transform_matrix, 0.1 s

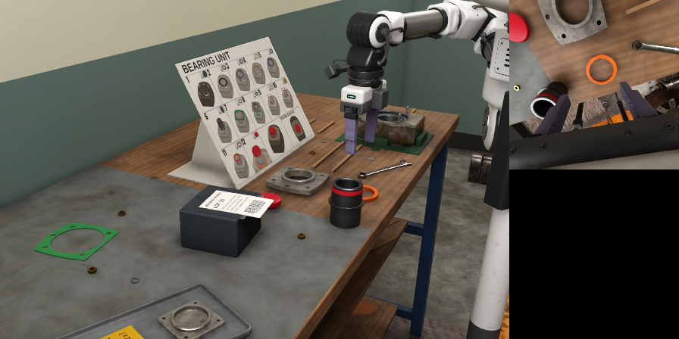R 479 154 978, 0 -1 -100, 45 -89 0, 78. Base. Camera -386 851 1360, 82 -43 -38, -46 -89 0
matrix: 0.893 0.451 -0.001 0.479 0.451 -0.893 -0.005 0.154 -0.003 0.004 -1.000 0.978; gripper: 0.078
base: 0.000 0.000 0.000

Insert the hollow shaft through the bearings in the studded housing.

matrix: 0.893 0.451 -0.007 0.440 0.451 -0.893 -0.003 0.197 -0.007 0.000 -1.000 0.978
